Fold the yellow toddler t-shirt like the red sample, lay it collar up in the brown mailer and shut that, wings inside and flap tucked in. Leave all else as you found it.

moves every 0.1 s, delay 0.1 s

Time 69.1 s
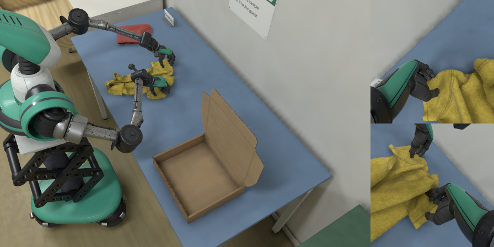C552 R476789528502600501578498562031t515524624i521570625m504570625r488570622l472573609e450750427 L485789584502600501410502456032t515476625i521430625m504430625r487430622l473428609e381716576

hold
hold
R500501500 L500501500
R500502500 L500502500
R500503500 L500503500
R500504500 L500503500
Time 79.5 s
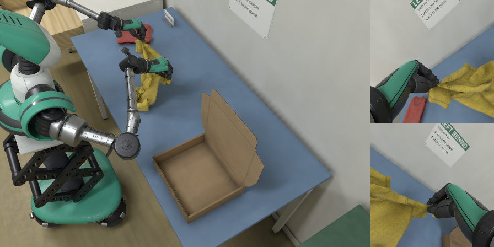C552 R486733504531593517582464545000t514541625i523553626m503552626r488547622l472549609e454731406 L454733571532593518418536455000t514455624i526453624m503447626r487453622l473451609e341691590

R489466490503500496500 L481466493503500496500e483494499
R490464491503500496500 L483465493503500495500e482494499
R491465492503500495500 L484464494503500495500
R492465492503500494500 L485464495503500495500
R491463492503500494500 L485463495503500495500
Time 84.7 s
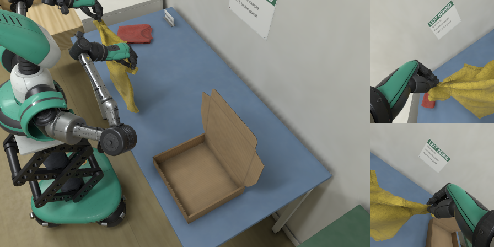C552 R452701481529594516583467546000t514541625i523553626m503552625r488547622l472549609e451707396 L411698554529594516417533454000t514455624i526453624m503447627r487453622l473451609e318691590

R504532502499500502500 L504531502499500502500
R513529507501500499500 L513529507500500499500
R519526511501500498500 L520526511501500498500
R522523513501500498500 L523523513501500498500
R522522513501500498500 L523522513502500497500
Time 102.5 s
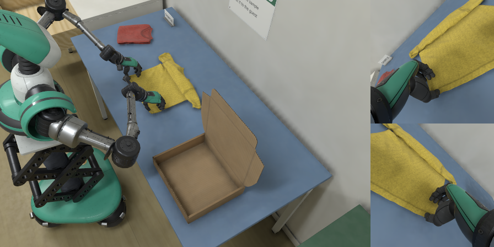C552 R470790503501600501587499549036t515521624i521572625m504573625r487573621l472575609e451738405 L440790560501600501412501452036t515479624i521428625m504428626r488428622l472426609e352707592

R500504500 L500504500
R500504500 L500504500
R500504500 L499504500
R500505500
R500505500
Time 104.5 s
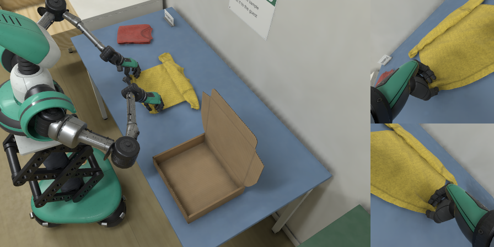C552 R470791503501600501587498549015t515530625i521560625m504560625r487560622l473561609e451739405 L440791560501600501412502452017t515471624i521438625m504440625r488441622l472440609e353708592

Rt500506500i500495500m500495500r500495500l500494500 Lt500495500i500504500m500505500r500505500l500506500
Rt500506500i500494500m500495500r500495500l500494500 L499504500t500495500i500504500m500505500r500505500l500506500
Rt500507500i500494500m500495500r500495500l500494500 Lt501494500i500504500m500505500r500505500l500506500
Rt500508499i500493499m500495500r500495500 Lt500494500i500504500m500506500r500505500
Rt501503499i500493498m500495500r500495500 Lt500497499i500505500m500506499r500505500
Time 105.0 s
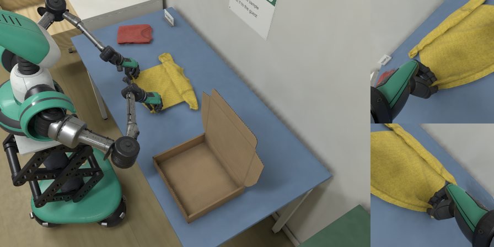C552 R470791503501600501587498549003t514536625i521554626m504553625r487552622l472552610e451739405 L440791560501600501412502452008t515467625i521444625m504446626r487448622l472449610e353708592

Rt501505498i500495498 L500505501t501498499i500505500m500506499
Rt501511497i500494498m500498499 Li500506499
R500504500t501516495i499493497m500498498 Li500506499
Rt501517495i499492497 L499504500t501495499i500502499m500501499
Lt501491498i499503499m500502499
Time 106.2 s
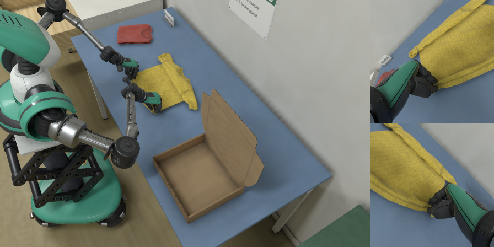C552 R470791503501600501587498549000t515537625i521552626m504551625r487547622l472549610e451739405 L440791560502600501412502452000t514467625i521451625m504452626r487453622l472451610e353708592

L500504500t502485496
hold
R501504499 L500505500
hold
hold
hold
R501505500 L499504501
hold
hold
R501504499 L500505500
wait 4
R501500499t502520493i499488496m501495498 L499500501499500501500t502481494i500507497m500506497
R501495499t502522492i498487495 L499496501t503479493i500509497
R500488499499500500500i498487495 L499489501t503478493m501507497
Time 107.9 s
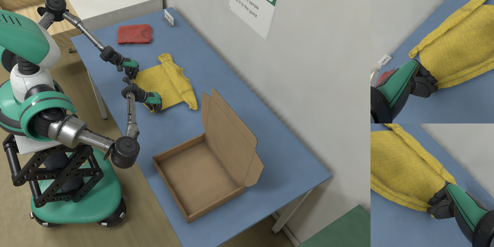C552 R470790503501600501587499549000t515538625i522552626m504552626r487547622l472549610e451738405 L439790560501600500412501452000t514466625i521452625m503452626r487453622l472451610e352708592

R499482498 L497482500
R497478497499500500500 L494477498499500501500i498510496
R496478496 L492478497t502479492
R492479495 L490480495e489489501
R488483493499500501500 L486483493
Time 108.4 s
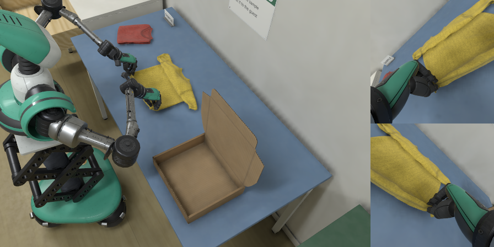C552 R469781502501600500587499549000t514539625i521552626m504552626r487547622l472549610e452735404 L437781559500600499412500452000t515465625i522450626m504451627r487453622l472451610e347704593

R484486491 L483486490
R482490490 L481489489
R481491489 L480491489
R481493488 L480493489
R480497488 L480497489
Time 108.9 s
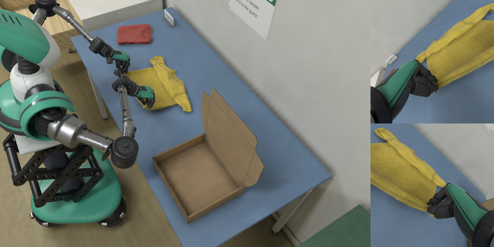C552 R461775497500600499587500549000t514539625i521552626m504552626r487547622l472549610e451733401 L429775555500600499412500452000t515465625i522450626m504451627r487453622l472451610e342702593

R480501489 L480501489
R481508490 L481507489e495501501
R483513491e498502494 L483513490
R486518492 L486518492
R489519493 L488519493
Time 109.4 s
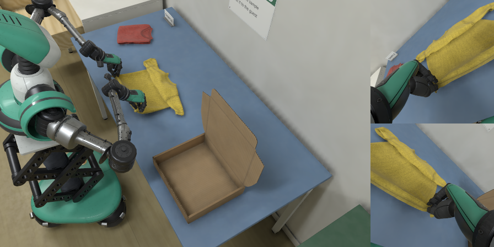C552 R451777492500600499587500549000t514539625i521552626m504552626r487547622l472549610e450734397 L419777550500600499412500452000t515465625i522450626m504451627r487453622l472451610e338703594

R491519494 L490519495
R493517496 L493517496
R495513497 L495513497e500512502
R496510498 L497509498e500512501
R498505499 L498505499e499507501
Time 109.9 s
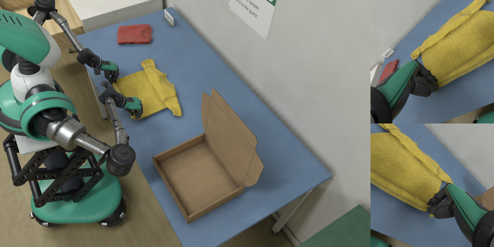C552 R447786489500600499587500549000t514539625i521552626m504552626r487547622l472549610e448737395 L415786547500600499412499452000t515465625i522450626m504451627r487453622l472451610e338710595

Le500502500
hold
hold
R502494501 L502494502
R504487502501501499500 L505487503500500499500
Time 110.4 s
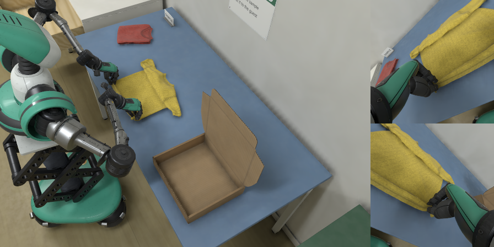C552 R447787489500600499587500549000t514539625i521552626m504552626r487547622l472549610e448737395 L414787547499600499412499452000t515465625i522450626m504451627r487453622l472451610e338710595

R507479504 L508479504501500498500
R509474506501500498500 L509474505
R511470507502500498500 L511470506501500498500
R512468507502500498500e505486504 L513469507502500498500
R514468508502500498500 L515469508502500497500
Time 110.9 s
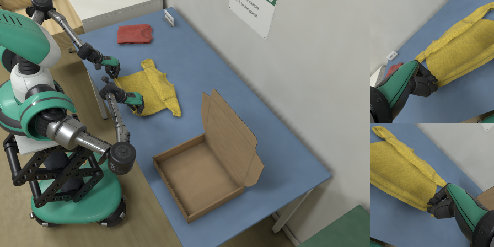C552 R450777492503600501588497548000t514539625i521552626m504552626r487547622l472549610e449734396 L418777549502600500412502452000t515465625i522450626m504451627r487453622l472451610e336707595

R515468509502500497500 L516468508502500497500
R516470509502500497500 L516469509502500497500e500487497
R517469509502500496500 L517470510503500496500e502488497
R518470509502500495500 L518471510503500495500e501490498
R518471510502500495500 L518471510502500495500e502491497
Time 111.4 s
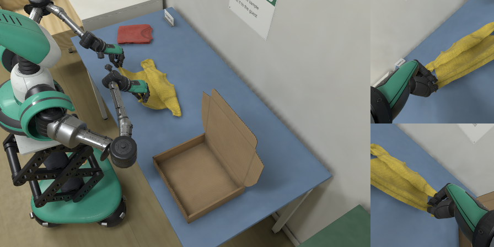C552 R458761496508600505587491548000t514539625i521552626m504552626r487547622l472549610e452728399 L427761554508600504413509452000t515464625i522450626m504451627r487453622l472451610e336701594

R519471511503500495500 L519471511502500496500
R519472511503500496500 L519472511503500496500
R520472511503500496500 L520473511503500495500
R520473511503500495500 L520473511502500495500
R520473512503500495500e503490509 L520473512502500495500
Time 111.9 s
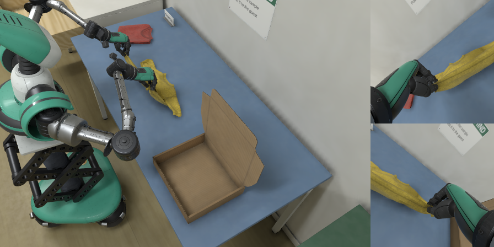C552 R468746501515598509586483547000t514539625i521552626m504552626r487547622l472549610e454724404 L437746559515598509414518452000t515464625i522450626m504451627r487453622l472451610e338697593

R520473512502500495500e504489510 L521473512502500495500
R520473512502500495500e503490510 L521473511503500495500
R520474511503500496500e503492511 L520474511503500496500
R521472511503500496500 L520471511503500495500
R520474511503500495500 L520474511502500496500
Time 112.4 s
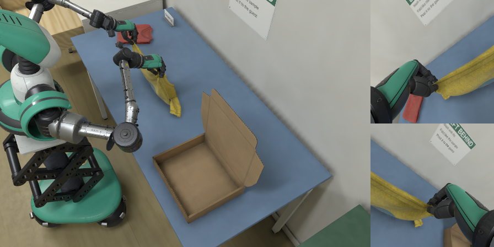C552 R480731508523596513584473546000t514539625i521552626m504552626r487547622l472549610e456719410 L449731566524596513416527454000t515464625i523450626m504451627r487453622l472451610e342693591

R519471511503500494500 L520472511503500495500e507489495
R518471510503500494500 L518472510503500494500
R517470509504500494500 L517470510503500493500
R516471509504500494500 L516470509503500494500
R516469509503500494500 L516470509504500494500
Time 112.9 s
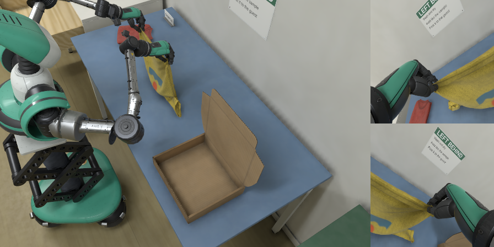C552 R490717513532593518581463545000t514539625i521552626m504552626r487547622l472549610e457714416 L459717571532593517419537455000t515464625i523450626m504451627r487453622l472451610e346689588

R516470510503500494500 L516470509504500494500
R516470510504500494500 L517470510503500494500
R517471510504500494500 L518471510503500494500e509491493
R519473511504500494500e500489511 L519473511503500493500
R522476512504500493500 L522475512504500493500
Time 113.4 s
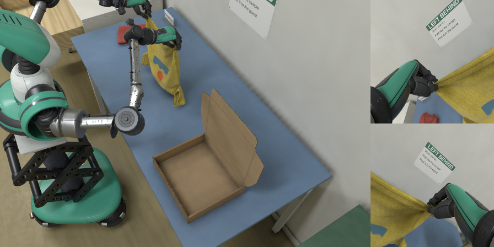C552 R499701518541588523577453543000t514539625i521552626m504552626r487547622l472549610e457710422 L468702576541588522423547457000t516464625i523450626m504451627r487453622l472451610e350685585

R524480514504500492500 L525481514504500492500
R527486515505500492500 L527486515505500492500
R529491516505500492500 L529491516505500492500
R530493516505501492500 L530492516504500492500e518501493
R529494517505500492500 L530494517504500492500
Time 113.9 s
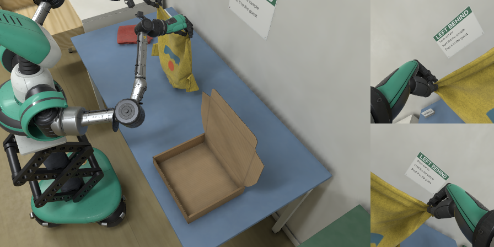C552 R513693526552581529571441539000t514539625i521552626m504552626r487547622l472549610e457709429 L482693584552581529429559461000t516464625i523450626m504451627r487453622l472451610e359686582

R529496517504500492500 L529495517504500492500
R527499515504500493500 L527498515504500493500
R524499514503500494500 L524499513503500493500
R518500510503500495500 L518499510502500495500
R512499507 L512499507502500496500
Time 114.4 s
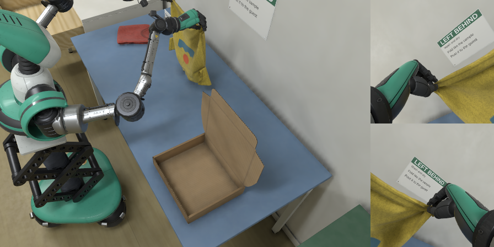C552 R527691534560573533563431535000t514539625i521552626m504552626r487547622l472549610e456709437 L496692592560573533436569465000t516464625i523450626m504451627r487453622l472451610e368689579

R505500503e499499502 L506499503
R501499501501500499500e500497500
hold
hold
hold
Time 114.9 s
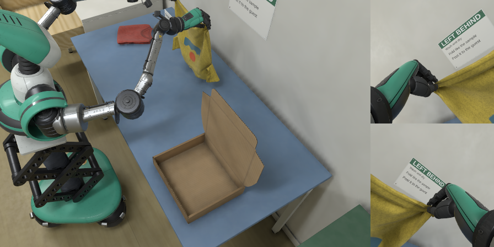C552 R530691535562571534562429534000t514539625i521552626m504552626r487547622l472549610e456709437 L498691593562571534438571466000t516464625i523450626m504451627r487453622l472451610e369690578

hold
hold
hold
hold
hold
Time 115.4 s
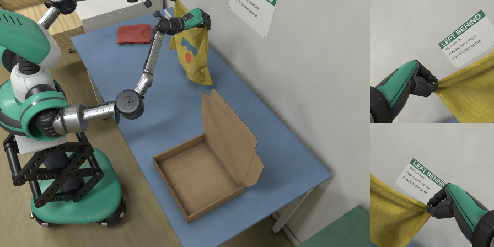C552 R530691535562571534562429534000t514539625i521552626m504552626r487547622l472549610e456709437 L498691593562571534438571466000t516464625i523450626m504451627r487453622l472451610e369690578

hold
hold
hold
hold
hold
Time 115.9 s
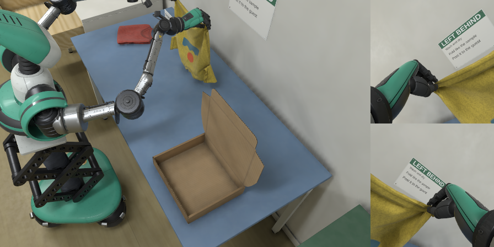C552 R530691535562571534562429534000t514539625i521552626m504552626r487547622l472549610e456709437 L498691593562571534438571466000t516464625i523450626m504451627r487453622l472451610e369690578

hold
hold
hold
hold
hold
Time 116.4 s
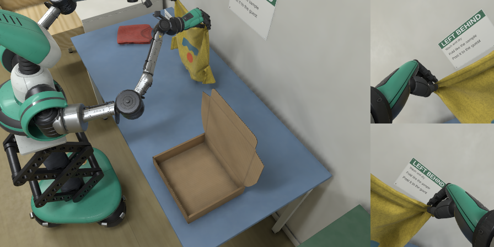C552 R530691535562571534562429534000t514539625i521552626m504552626r487547622l472549610e456709437 L498691593562571534438571466000t516464625i523450626m504451627r487453622l472451610e369690578

hold
hold
hold
hold
hold
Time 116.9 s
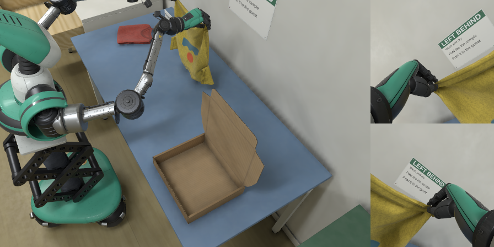C552 R530691535562571534562429534000t514539625i521552626m504552626r487547622l472549610e456709437 L498691593562571534438571466000t516464625i523450626m504451627r487453622l472451610e369690578

hold
hold
hold
hold
hold
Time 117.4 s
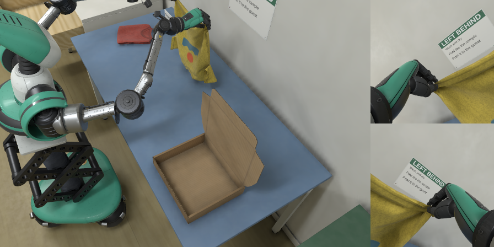C552 R530691535562571534562429534000t514539625i521552626m504552626r487547622l472549610e456709437 L498691593562571534438571466000t516464625i523450626m504451627r487453622l472451610e369690578

hold
hold
hold
hold
hold
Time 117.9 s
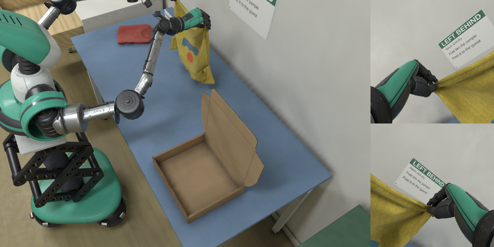C552 R530691535562571534562429534000t514539625i521552626m504552626r487547622l472549610e456709437 L498691593562571534438571466000t516464625i523450626m504451627r487453622l472451610e369690578

hold
hold
hold
hold
hold
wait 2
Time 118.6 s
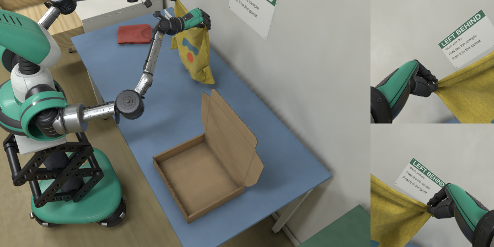C552 R530691535562571534562429534000t514539625i521552626m504552626r487547622l472549610e456709437 L498691593562571534438571466000t516464625i523450626m504451627r487453622l472451610e369690578

hold
hold
hold
hold
hold
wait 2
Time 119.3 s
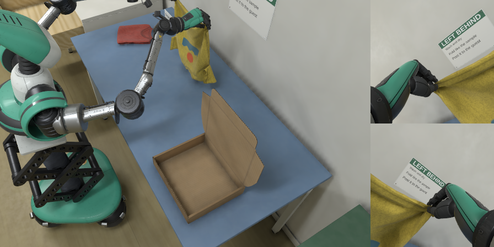C552 R530691535562571534562429534000t514539625i521552626m504552626r487547622l472549610e456709437 L498691593562571534438571466000t516464625i523450626m504451627r487453622l472451610e369690578

hold
hold
hold
hold
hold
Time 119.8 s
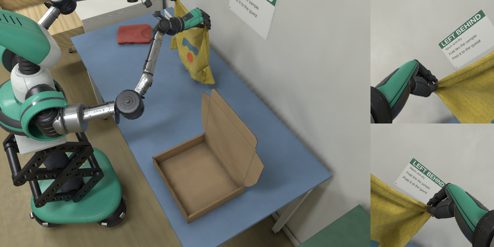C552 R530691535562571534562429534000t514539625i521552626m504552626r487547622l472549610e456709437 L498691593562571534438571466000t516464625i523450626m504451627r487453622l472451610e369690578

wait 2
R503497501 L503497502
R507496504501500499500 L506495504501500499500
R511494507501500498500 L511494506501500498500e510498492
R514495508501500497500 L514494508501500497500
R517494509502500496500 L516494510502499496500
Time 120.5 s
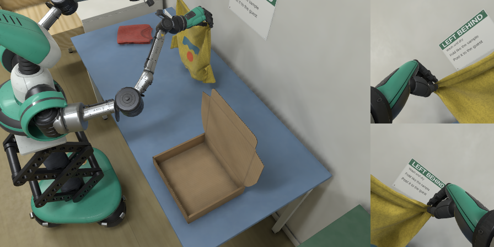C552 R534689538563569535560428533000t514539625i521552626m504552626r487547622l472549610e455708441 L502689595564569535440573467000t516464625i523450626m504451627r487453622l472451610e373689575

R517495509503500495500 L515495510503499495500
R510500506503500496500 L510500506503500496500
R502506501502500497500 L502506502
R494511496500500499500 L493511497500500500500
R488514493499500502500 L487514493499500501500
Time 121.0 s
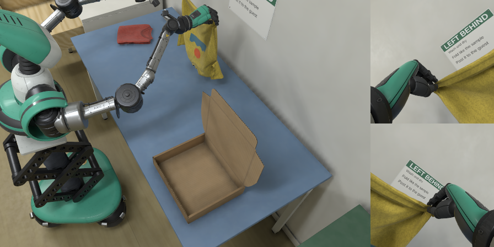C552 R539690540567564537556423531000t514539625i521552626m504552626r487547622l472549610e455709445 L506690598566565537443576469000t516464625i523450626m504451627r487453622l472451610e377692574

R485515491498500503500 L484515491498500503500
R484515491498500504500 L484515492498500504500
R485514491498500504500e503504484 L484513491498500504500e487497508
R484513490498500504500 L484513491498500504500e486497508
R483512490498500504500 L483512490498500504500e487496507
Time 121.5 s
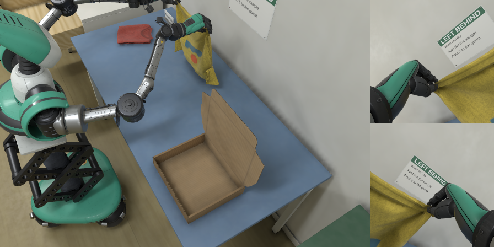C552 R530698535563569535561428533000t514539625i521552626m504552626r487547622l472549610e457713435 L498698594563570535439572466000t516464625i523450626m504451627r487453622l472451610e368692580

R483512490497500504500 L483512490498500504500
R483512490497500504500 L482511490498500504500
R483510490498500504500 L483511491498500504500
R483511490498500504500 L483511490498500504500
R483511490498500504500 L482511490498500504500
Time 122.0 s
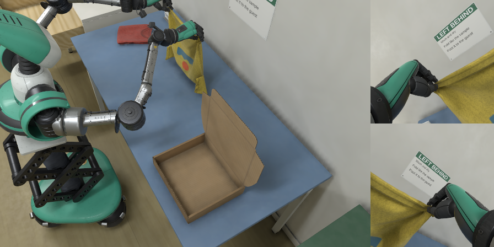C552 R522704531559574533565433536000t514539625i521552626m504552626r487547622l472549610e458715430 L490704589559574533435567464000t516464625i523450626m504451627r487453622l472451610e363692583

R483511491498500504500 L482510490497500504500
R483510490498500504500 L482511491497500504500
R483511490497500504500 L483511491498500504500
R483512490497500504500e500500488 L483512490498500504500e489497504
R483512491498500504500 L483512490498500504500
